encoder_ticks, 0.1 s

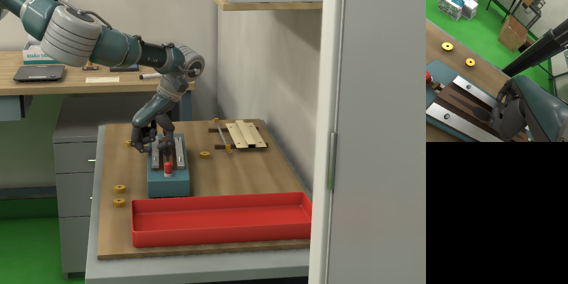R joints 62 44 -86 85 89 -94 -137, 451 -215 62, 16 -3 -99, -99 2 -16, 4, tips 18 32 107, 18 59 108, 6 44 69, -10 40 61, -21 39 56. Torso joints 793. Base. Camera 414 -1785 623, 10 94 -32, 99 -11 0
2748,2552,1073,3020,3055,974,489,4,18,32,107,18,59,108,6,44,69,-10,40,61,-21,39,56,793,0,0,2048

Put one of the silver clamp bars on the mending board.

2767,2555,1052,3026,3068,979,495,0,18,40,102,20,49,103,6,44,66,-10,40,58,-21,39,54,792,0,0,2048
